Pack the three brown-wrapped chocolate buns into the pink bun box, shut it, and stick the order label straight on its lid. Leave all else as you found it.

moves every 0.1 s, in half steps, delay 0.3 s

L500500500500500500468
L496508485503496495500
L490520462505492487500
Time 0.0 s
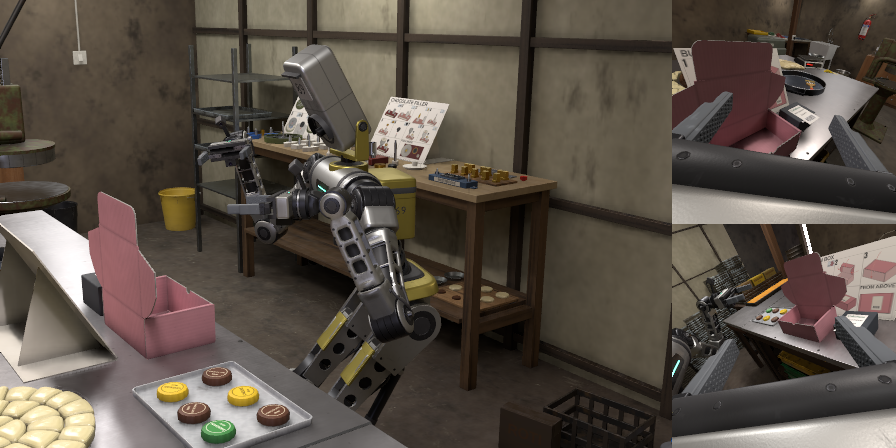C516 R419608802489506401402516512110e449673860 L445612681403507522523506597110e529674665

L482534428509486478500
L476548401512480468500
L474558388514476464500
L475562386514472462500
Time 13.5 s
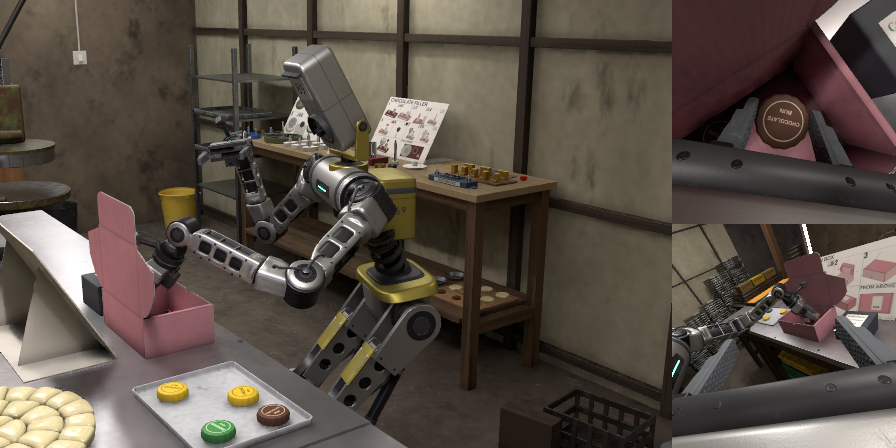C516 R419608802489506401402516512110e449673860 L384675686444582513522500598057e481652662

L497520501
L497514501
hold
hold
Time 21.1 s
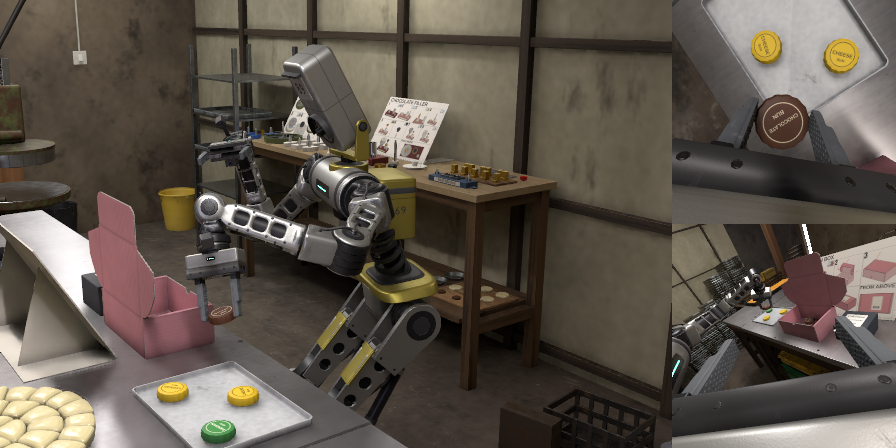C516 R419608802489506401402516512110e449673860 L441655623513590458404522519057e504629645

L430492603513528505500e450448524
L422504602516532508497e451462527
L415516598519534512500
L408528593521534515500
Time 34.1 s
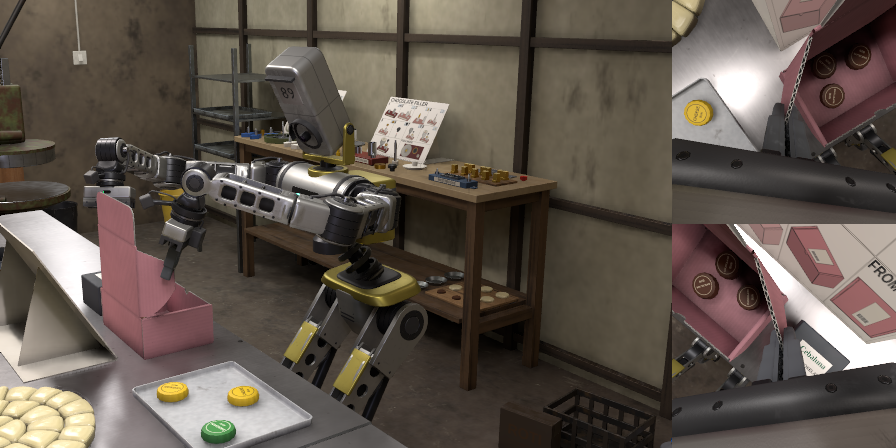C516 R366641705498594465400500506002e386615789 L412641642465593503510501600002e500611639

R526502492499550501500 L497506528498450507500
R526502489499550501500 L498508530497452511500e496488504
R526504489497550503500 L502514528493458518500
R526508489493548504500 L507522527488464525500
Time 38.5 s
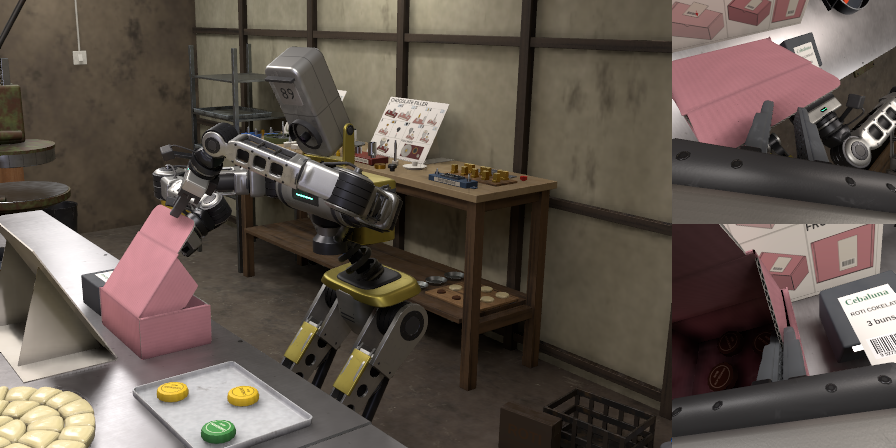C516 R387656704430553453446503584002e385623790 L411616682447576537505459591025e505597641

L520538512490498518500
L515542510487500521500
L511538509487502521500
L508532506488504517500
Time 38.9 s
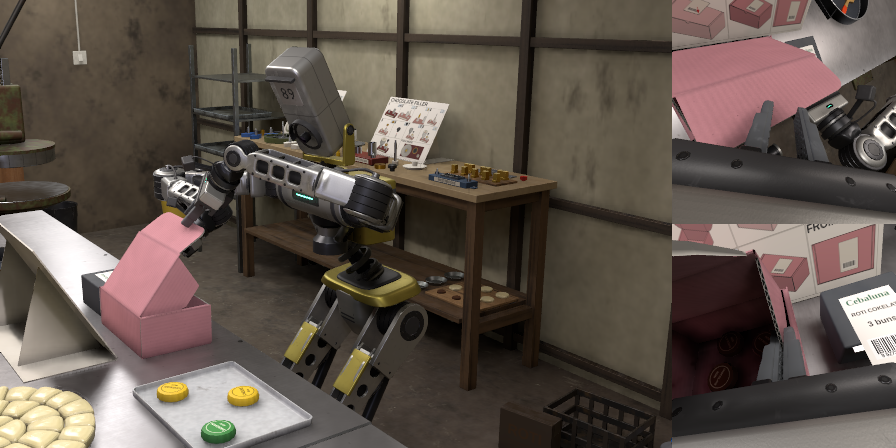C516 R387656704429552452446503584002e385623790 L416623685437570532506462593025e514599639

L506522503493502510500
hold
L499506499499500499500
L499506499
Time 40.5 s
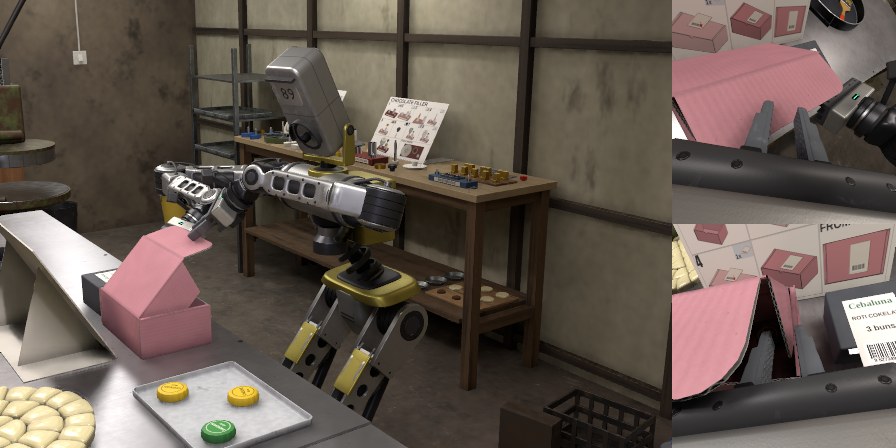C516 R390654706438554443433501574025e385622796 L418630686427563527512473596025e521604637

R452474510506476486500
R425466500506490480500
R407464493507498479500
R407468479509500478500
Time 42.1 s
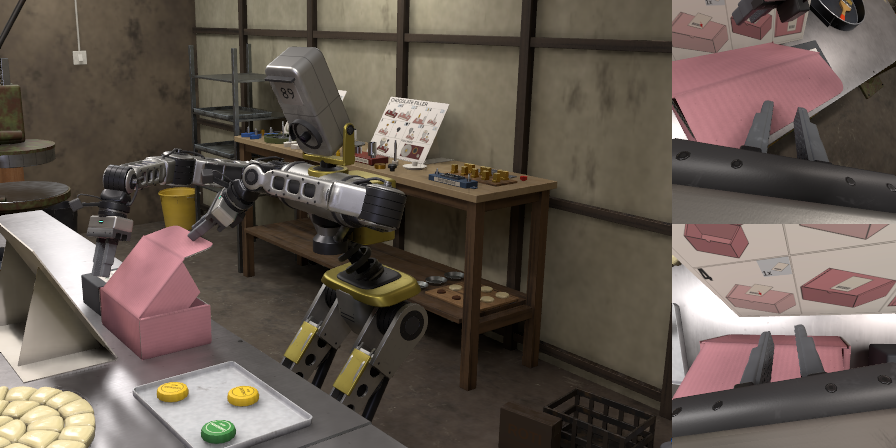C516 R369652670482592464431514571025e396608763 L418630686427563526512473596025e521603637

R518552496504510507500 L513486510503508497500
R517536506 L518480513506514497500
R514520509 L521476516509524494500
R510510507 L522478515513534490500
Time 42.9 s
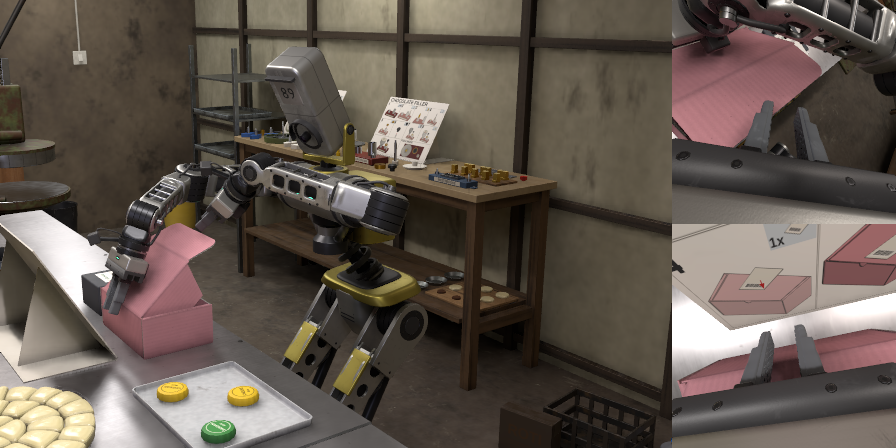C516 R376668663467592477443500582025e407614747 L424625690439564546530464589025e522605636

L543506495521548502500
L540510492520544503500
L533510491515534505500
L521508493508520503500
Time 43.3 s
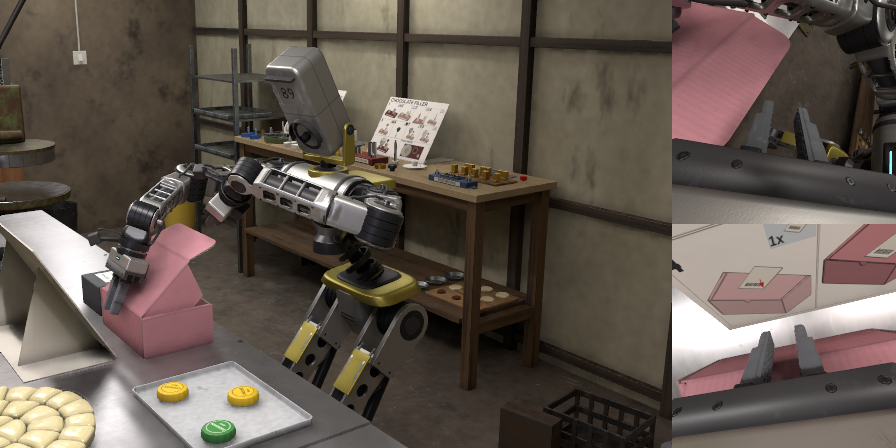C516 R376668663467592477443500582025e407614747 L431623691462557572556453568025e520612635

L509504497504508501500
L501502501500502500500e503494500
hold
hold
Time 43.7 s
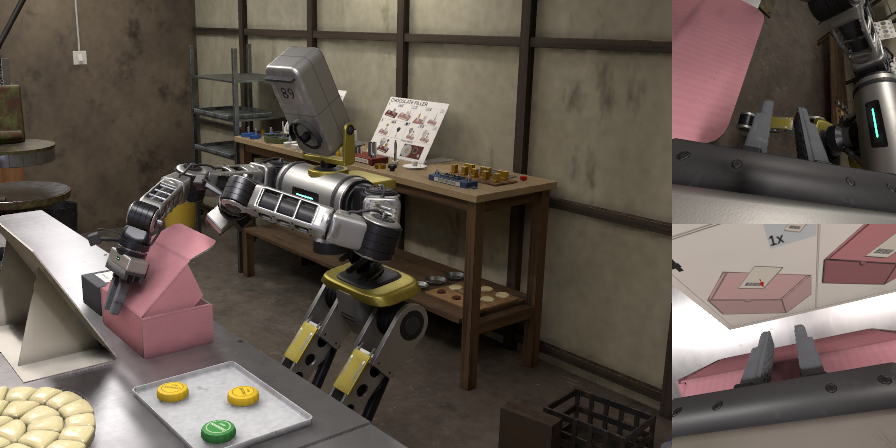C516 R376668663467592477443500582025e407614747 L437625689477549584570449549025e519618635

hold
R500504500499500501540 L500500500500500500540
R500504500499500501540 L500500500500500500540
R500504500500498503539 L500500500500500500540
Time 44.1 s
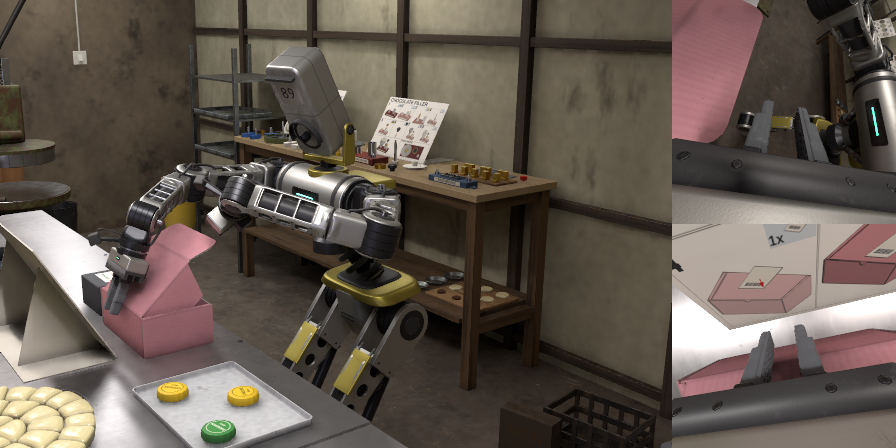C516 R376668663467592477443500582025e407614747 L437625689477549584570449549025e519618635

L500500500500500500511
R500502500499500501500
hold
L499504499
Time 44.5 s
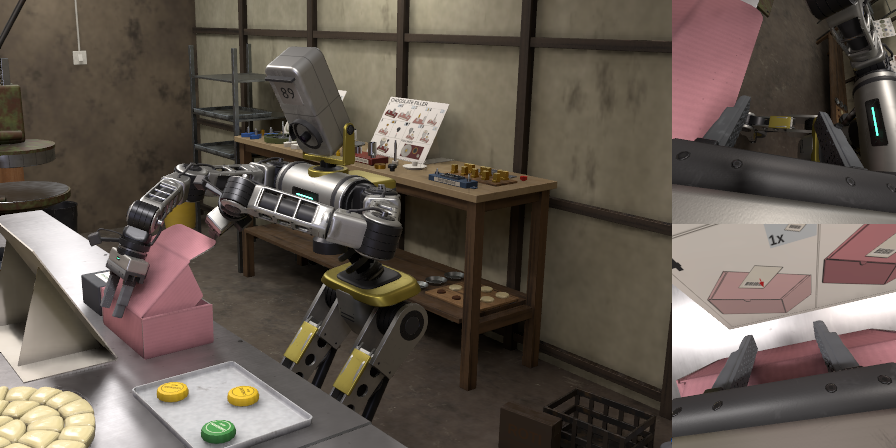C516 R376668663467592477443500582080e407614747 L437625689477549584570449549075e519618635

L499512499
L500522500497500503500
L501530501494500508500
L503536503493500510500
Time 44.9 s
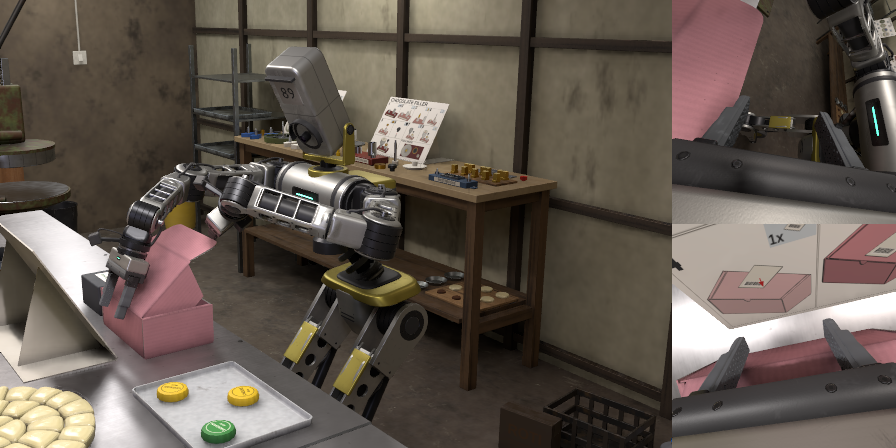C516 R376668663467592477443500582085e407614747 L437626689477549584570449549075e519618635

L503540503491500511500
L501540501490500513500
L500540500491500514500
L497540497491500514500
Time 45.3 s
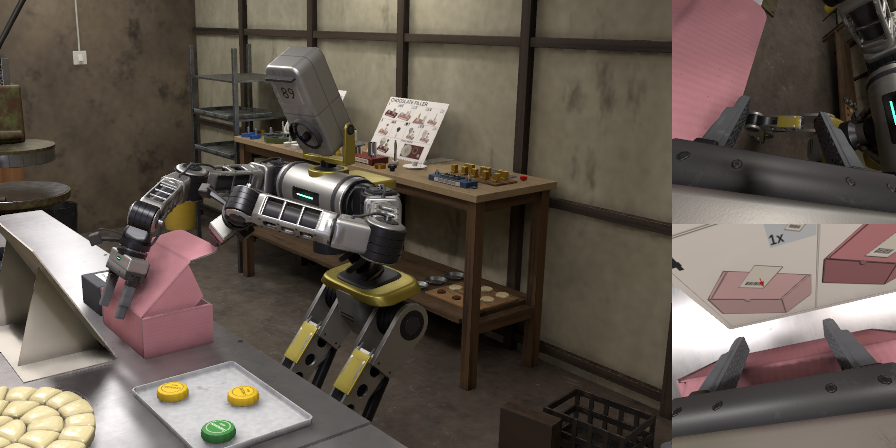C516 R376668663467591477443500582085e406614747 L438632690475551582573455551074e521620634

R499502499 L494540497491500514500
L492540494490498515500
L490542493488498514500
L487540490488500514500
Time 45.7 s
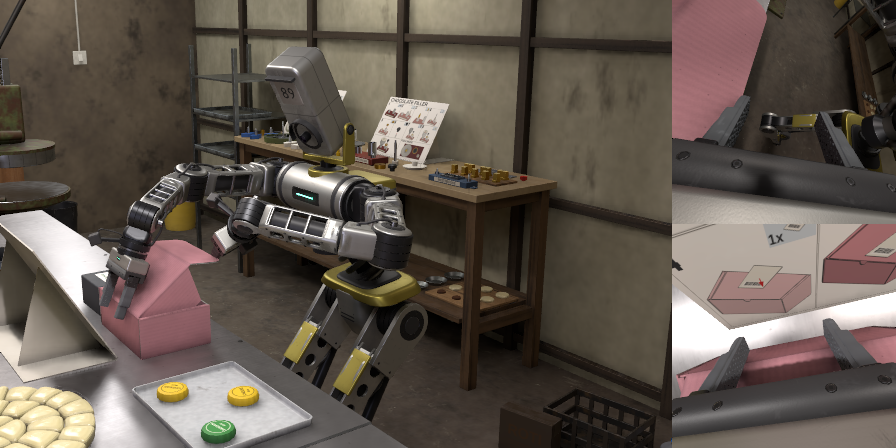C516 R376669663467591477443500582085e406614747 L439640690469554579578466553074e525623634

L486538488490500515500
L482534487490498515500
L480534486490498515500
L478532483490500515500
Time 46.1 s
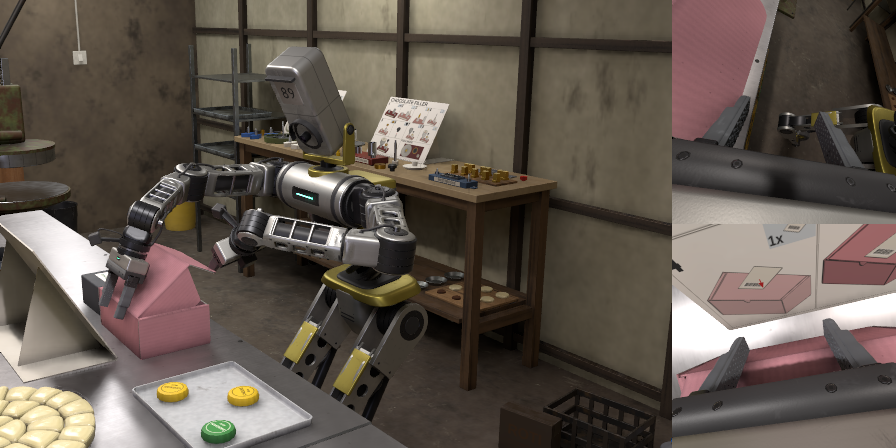C516 R376668663467591476443500582085e406614747 L437649689464556574581479555074e527626635

L476530481491500514500e494502500
L473526481491498511500e492502500
L472522480491498511500
L473518481493500510500
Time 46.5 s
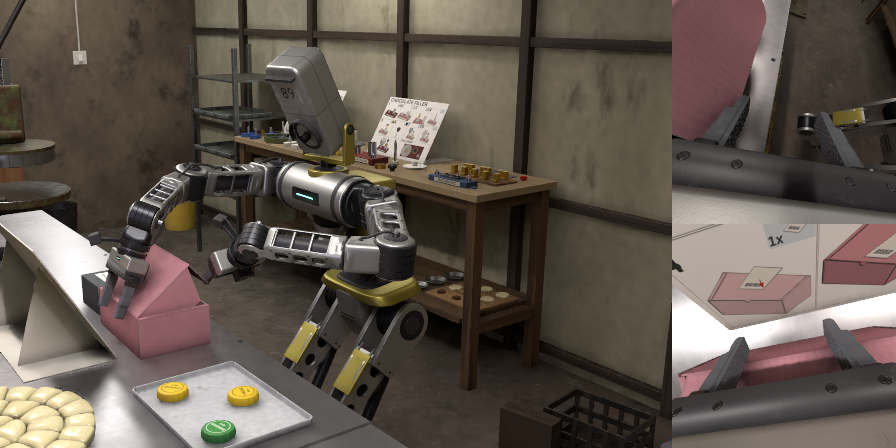C516 R376668663467591476443501582085e406614747 L433656686457557570582493556075e528628635

L479514484496500507500
L487508490
hold
L499502499
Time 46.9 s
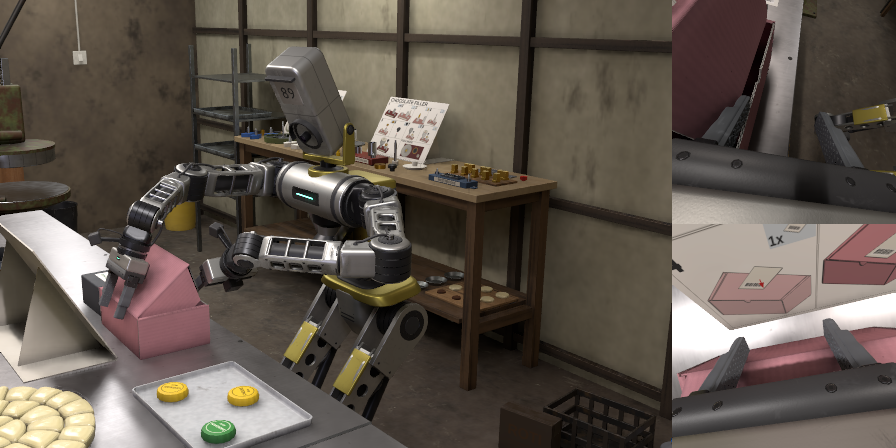C516 R376668663467591476443501582085e406614747 L428660683452557567582502557075e525630635

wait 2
R494502500498500507500 L500502500500500500500
R490500498491502514500
R486498500485502522500 L501502501
R483498500483502528500 L501502501
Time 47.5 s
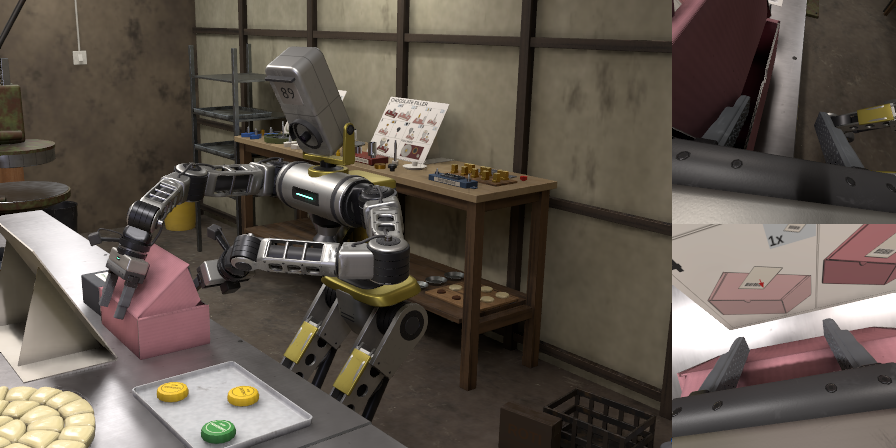C516 R376668663467591476443501582085e406614747 L427661682452557566582503557075e524630635

R486498500480502531500 L501502501
R493498498478500532500 L503500500
R496498499478500532500 L510492499
R496498499480500531500 L519484493
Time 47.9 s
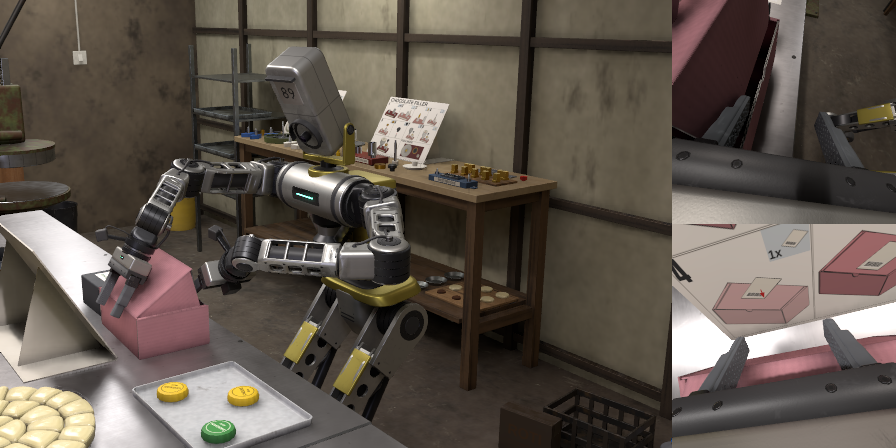C516 R374667663454583470445500583085e403611751 L427661682452557566582503557075e525630635

R496496499480498534500 L530474488499496499500
R497492497480498534500 L540466484497494497500
R499492499480498531500 L540464481497490494500
R499494499480498528500e503504494 L534470478497486491500
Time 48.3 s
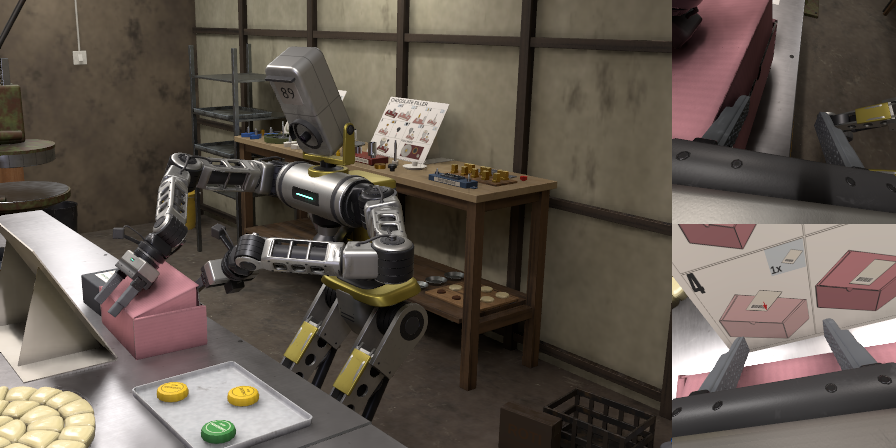C516 R373666663437566459445500584085e401609754 L429660681452557566582503557075e527630635

R500496500485500522500 L523476478496482490500
R500494500490500515500 L513484479496480490500
R497478503494498506500 L505490479496480487500
R494458508497498494500 L500492480496480487500
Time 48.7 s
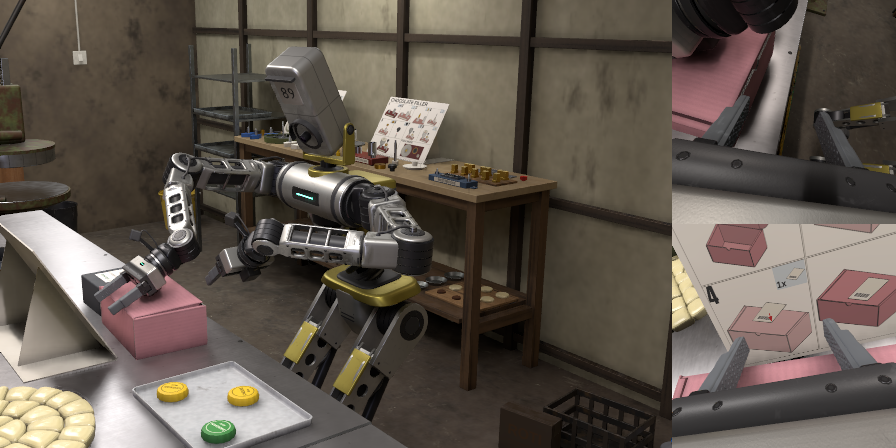C516 R373664662426545451445500583085e401609754 L437653677449560561577502563075e537626636

R485436525499498476500 L499494482495478489500
R481434541499494459500 L500494480495478489500
R479444548499492453500 L503492480496478490500
R482458548499490450500 L503492480496478490500
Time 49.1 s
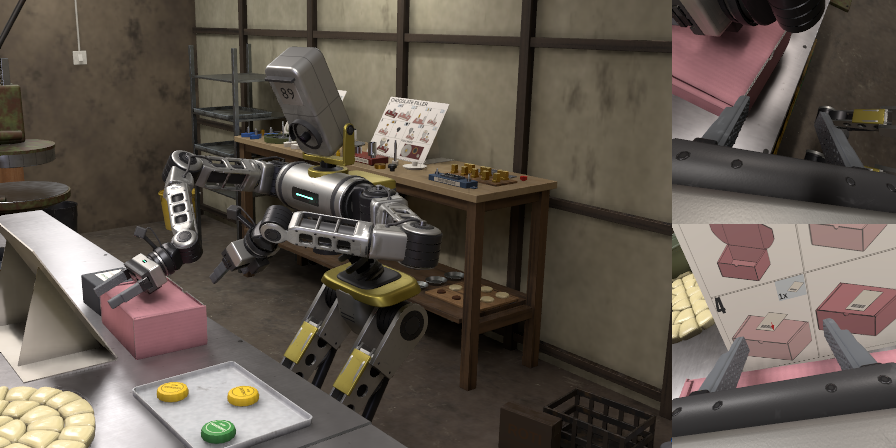C516 R372659663424540448444502583085e400607756 L439650673446567551567497575075e540623636

R485466553495488452500e474482589 L506492477496476490500
R486468561491486453500 L507490476494476491500
R490470568485482459500 L510486476496476493500
R493474576478478463500 L512486478497474494500
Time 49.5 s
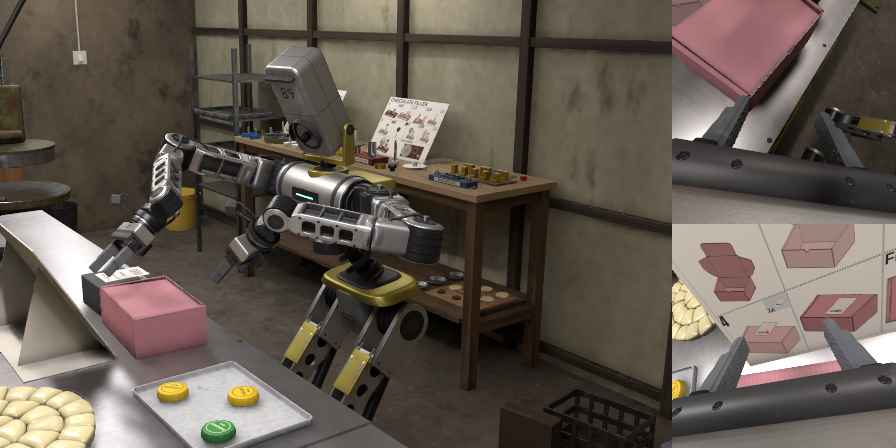C516 R368647673444562445444520580085e393598774 L440648668444573539553495585075e541621636

R497480583475476468500 L510486479496472496500
R501484588472474477500 L512486480494474494500
R507492593473476484500 L513486482494474494500
R511496603475480488500 L513488485496474496500
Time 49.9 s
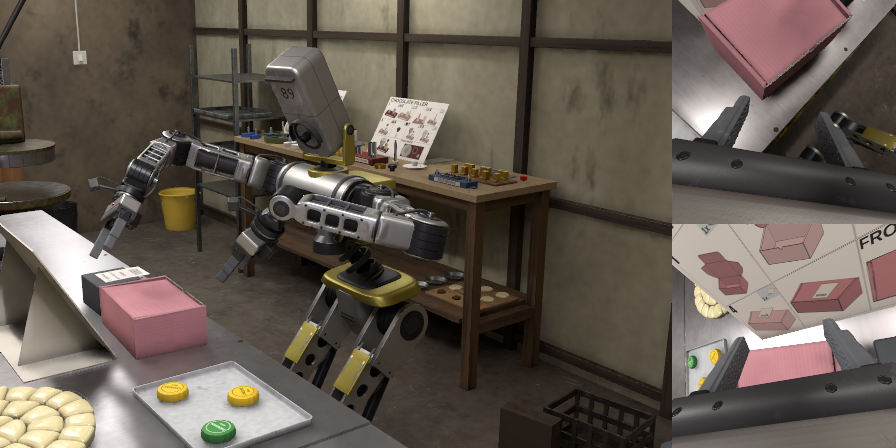C516 R366641688473568432444547568085e388601797 L442646663442577526535495593075e543619637

R517500609478482491500 L512488486496474496500
R518502611477484494500 L512488486497474494500e501484501
R519504609480486497500 L509490489497478494500
R519506606484488498500 L507492493497484497500
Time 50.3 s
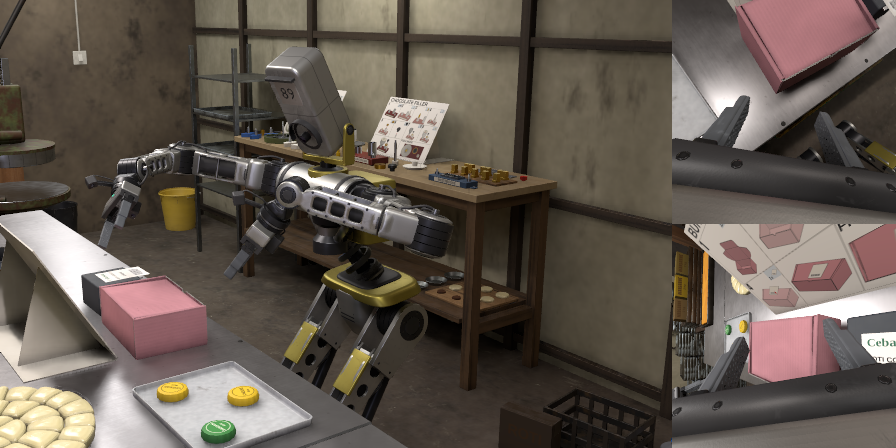C516 R367637708495555416442566547085e390613824 L444643659441580511516498599075e545617637

R517506584487490498500
R513506560492492500500
R508506531497494500500
hold
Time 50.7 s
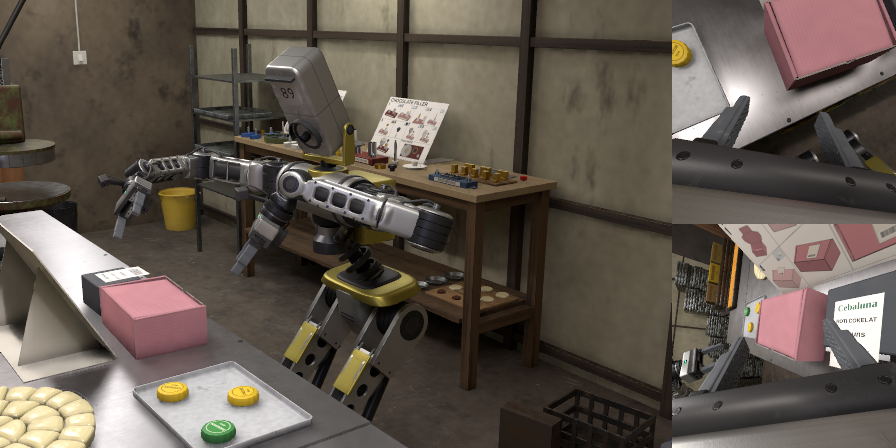C516 R370637732504541409440574531085e402621846 L447641657442582500499500600075e545615638

hold
hold
hold
hold
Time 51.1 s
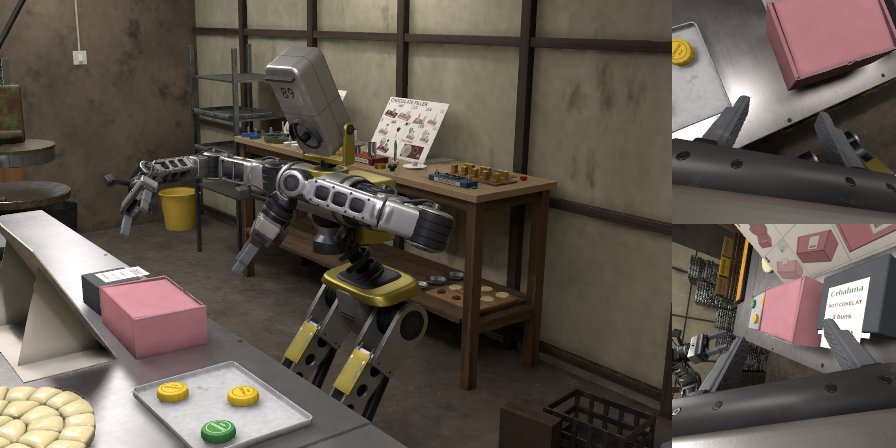C516 R372638740507537407439575525085e407622852 L447640657442582499499500600075e545615638

R500502500
R501502501 L501500501
hold
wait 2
R501514501496500490460
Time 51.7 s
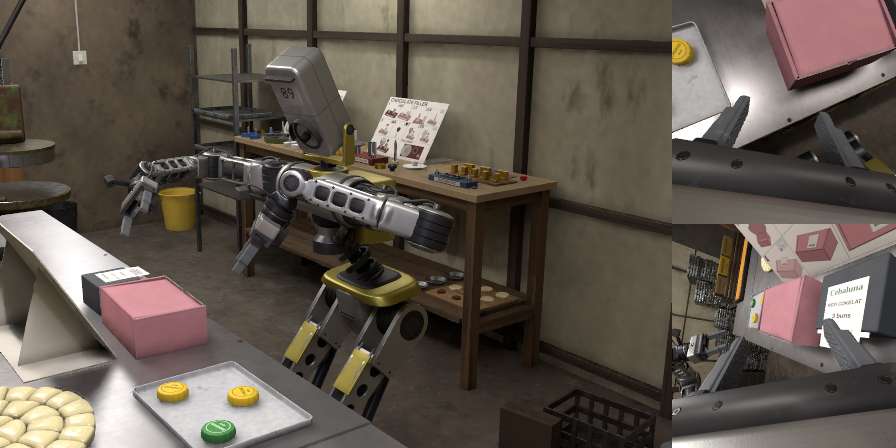C516 R372638740508538408439575525085e407622852 L447641657442582499499500600075e545615638

R506530503492502477460
R508548506488502464460
R510560510485504456485
R508568511484508452500
R511570512485512453500
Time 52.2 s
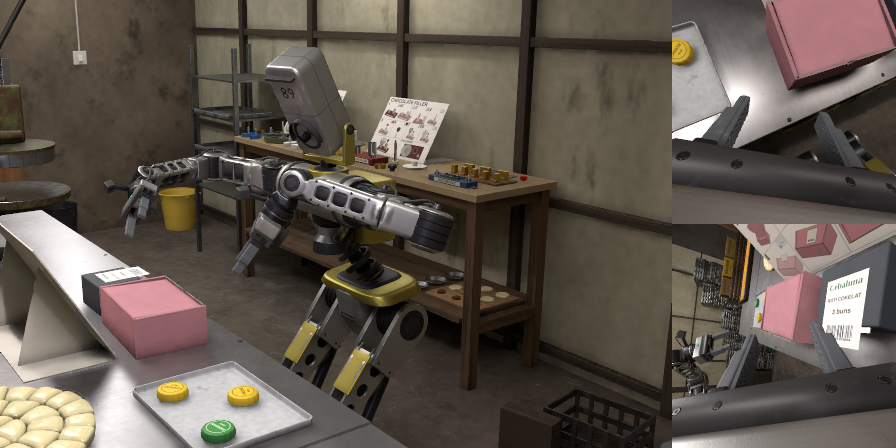C516 R373641741510534407445580523045e407622852 L447641657442582499499500600075e545615638

R514564509487514455500
R515558507485516456500
R504548499486514463500
R493538490489510474500
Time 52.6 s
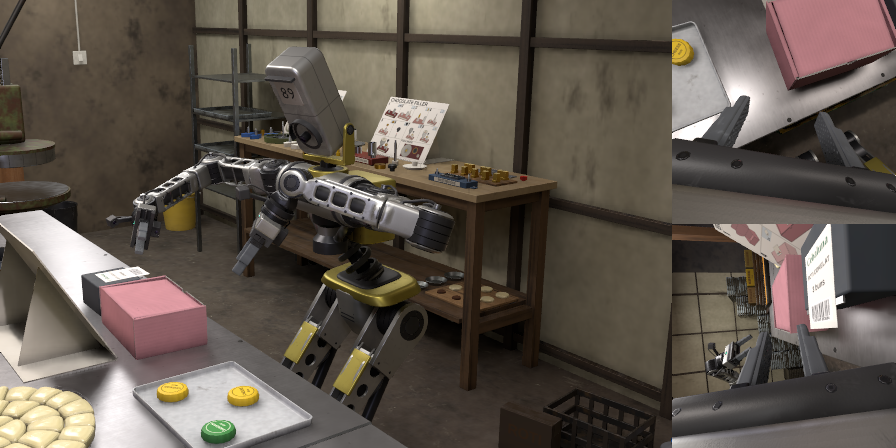C516 R375655743514519403477596516030e408625853 L447640657442582499499500600075e545615638

R485524484492506489500
R483512486494502497500
R485506490
R489504491499500501500
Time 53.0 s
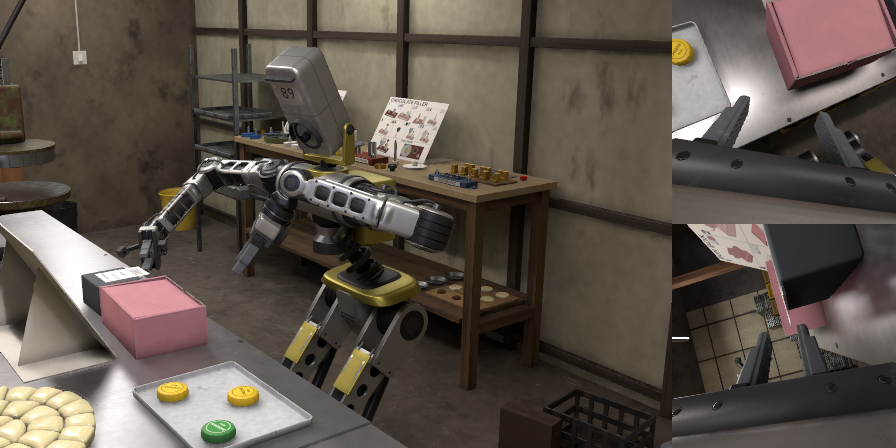C516 R376666743508507401505600507030e406629851 L447640657442582499499500600075e545615638

hold
hold
hold
hold
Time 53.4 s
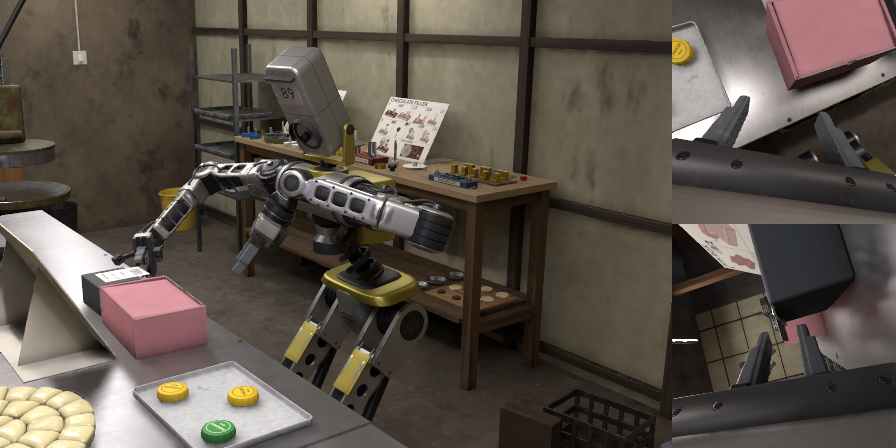C516 R373669740507504400506600504030e404631848 L447641657442582499499500600075e545615638

hold
R500498500
hold
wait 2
R500500500500500500470
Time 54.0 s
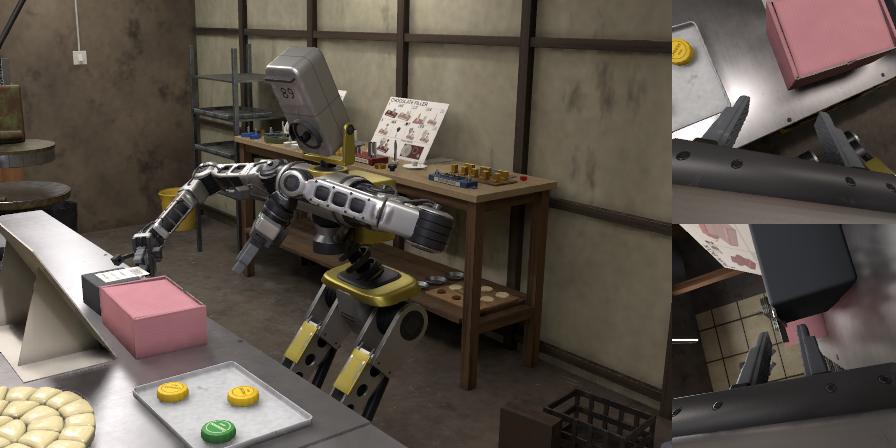C516 R373668740507504400506600504030e404631848 L447641657442582499499500600075e545615638

hold
hold
hold
R501500501
R501488501503500497500
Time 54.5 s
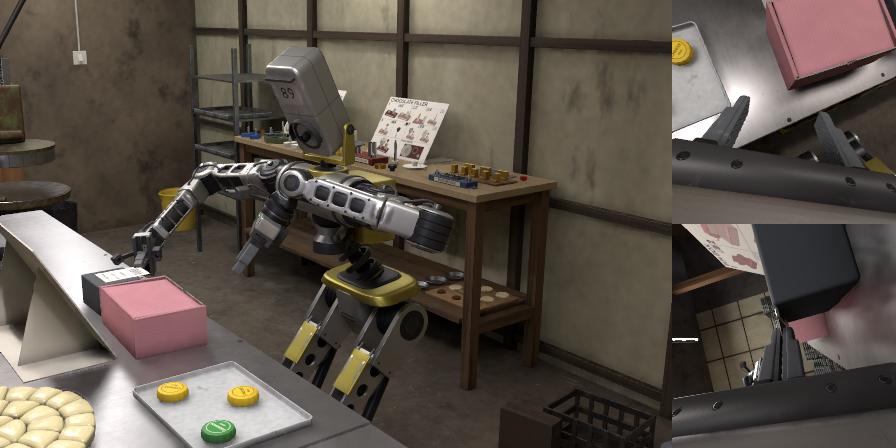C516 R373668740507503400506600504000e404631848 L447640657442582499499500600075e545615638

R503472503504500496500
R504458504504500496500
R504452504506500494500
R503448503504500493500
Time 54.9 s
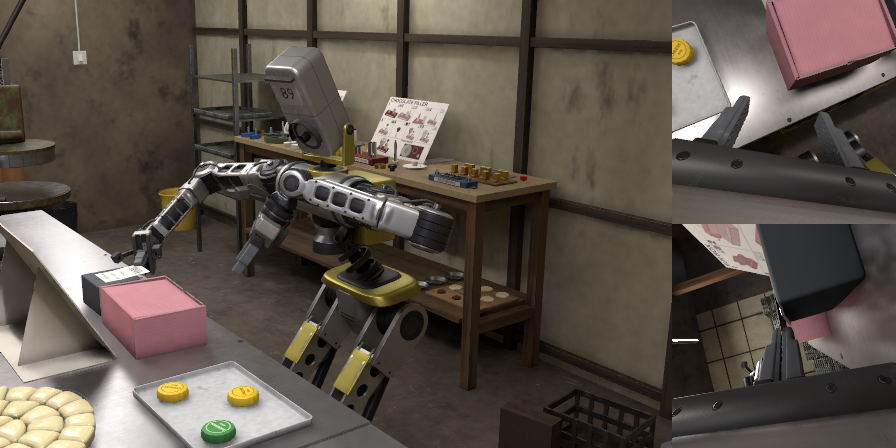C516 R373666740507504400507600504000e404631848 L447641657442582499499500600075e545615638

R507438487503500494500
R513426462500500494500
R522426434497500491500
R528442414497500489500e461498460
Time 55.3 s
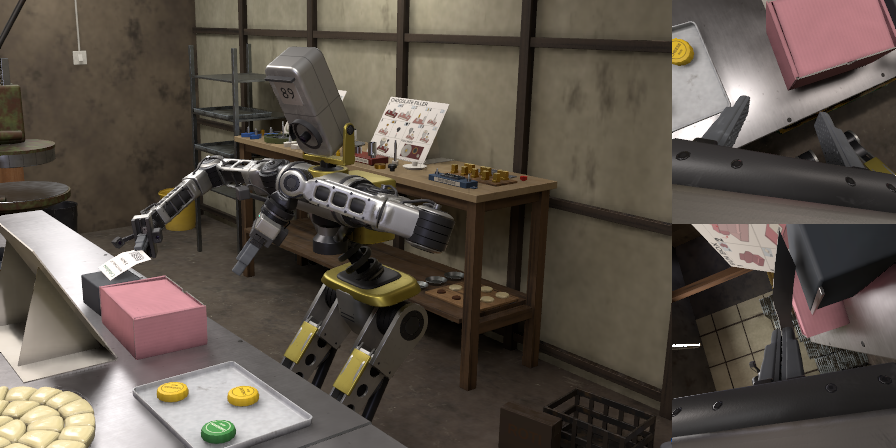C516 R374655741507507401511599508000e407627852 L447641657442582499499500600075e545615638

R531458403499502487500e454496447
R534468397503504486500
R539476399509504483500
R540478400513504482500
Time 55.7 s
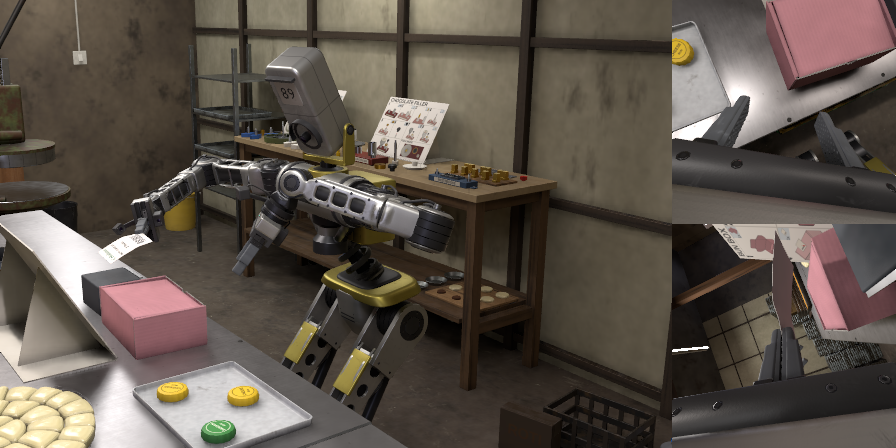C516 R379641725508506400518598507000e403626848 L447641657442582499499500600075e545615638

R541478399517504480500
R543480400522506479500
R538484413520506483500
R529488435517504489500
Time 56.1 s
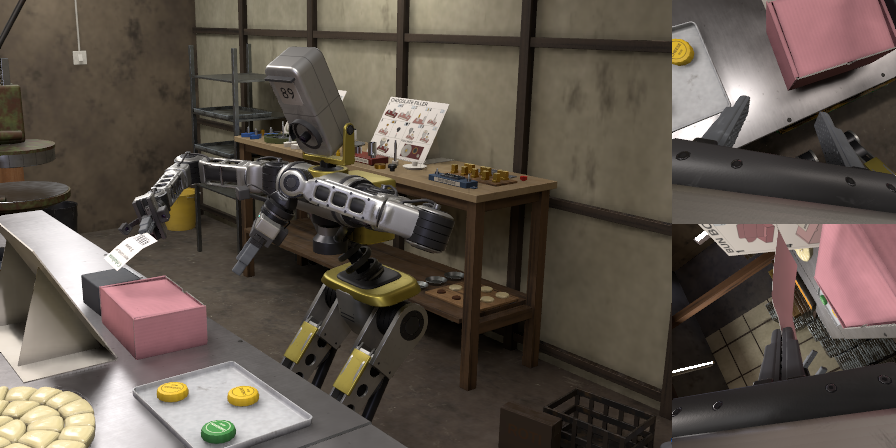C516 R387635703506512401530594513000e392621832 L447640657442582499499500600075e545615638

R518492461511502492500
R507494485 L500500500
R503500497
hold
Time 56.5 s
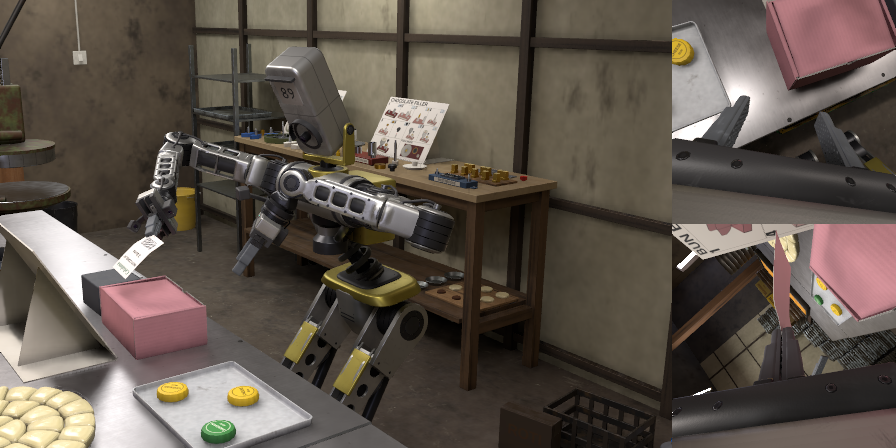C516 R395632686505525403541588525000e388603811 L447641657442582499499500600075e545615638

hold
hold
R499510499504500493500
R497524497510500485500
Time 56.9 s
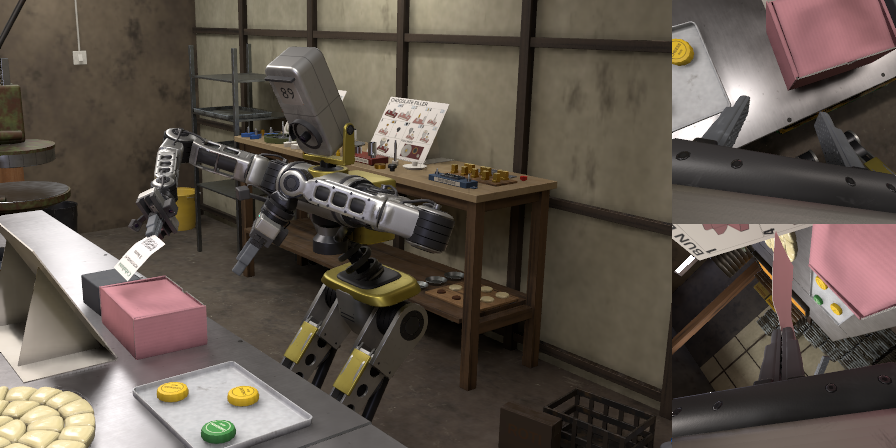C516 R395632685505526404542587526000e389600808 L447641657442582499499500600075e545615638

R494540494516500476500
R493550496519500471500
R496548499513500479500
R501542501506500489500
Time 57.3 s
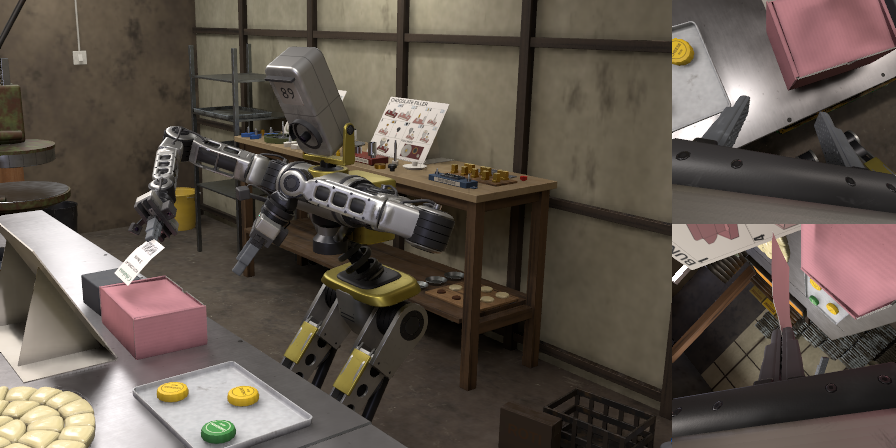C516 R395635685507530405549582530000e389599807 L447641657442582499499500600075e545615638

R508534506
R513528507
R514528509
R514528509
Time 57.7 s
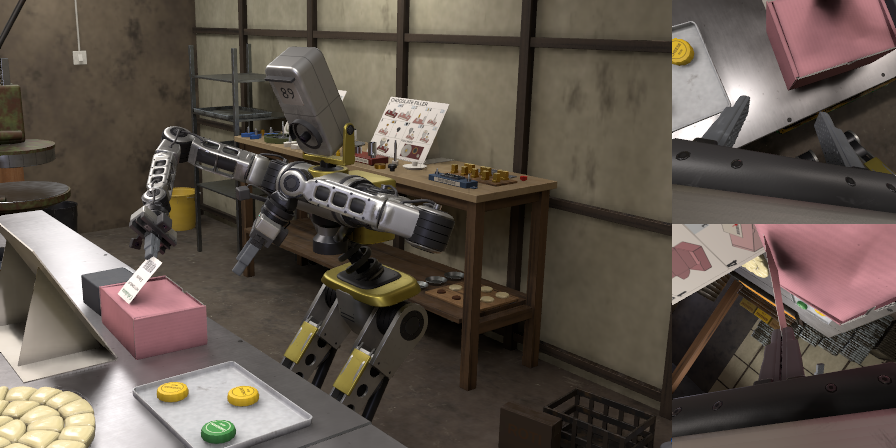C516 R395645684512537408559572536000e389599803 L447641657442582499499500600075e545615638

R514528509
R513528507
R513530507
R511528506
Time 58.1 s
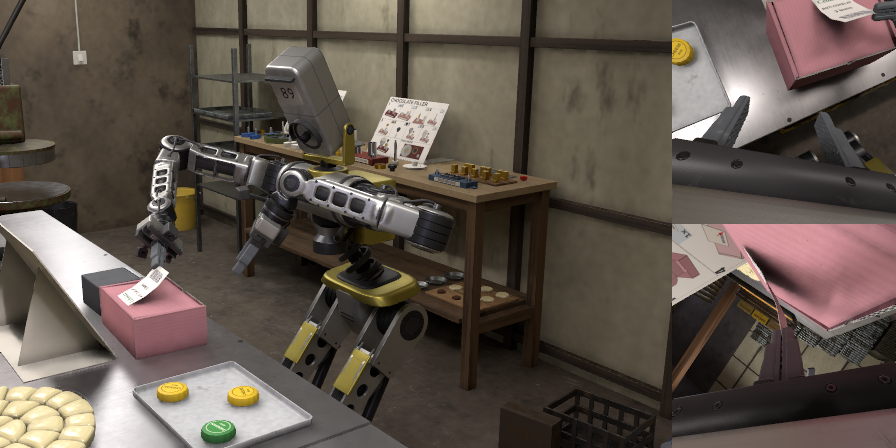C516 R398651686512537408559572536000e387605804 L447641657442582499499500600075e545615638

R507524504
R503518503
hold
hold
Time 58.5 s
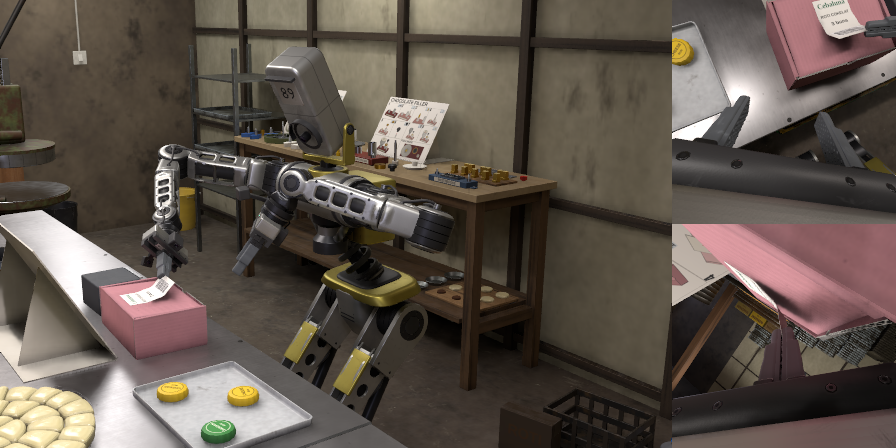C516 R400657688512537408559572536000e386611806 L447641657442582499499500600075e545615638

R500500500
hold
R500500500500500500514
hold
